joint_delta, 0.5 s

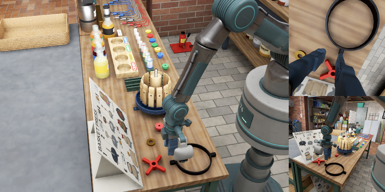R joints -19 49 107 -1 23 10, 524 168 69, 0 -1 -100, -16 99 -1, 30. Torso joints 284. Camera 700 940 1034, -7 -76 -65, -100 9 -1

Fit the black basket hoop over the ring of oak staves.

R477531478508486546500
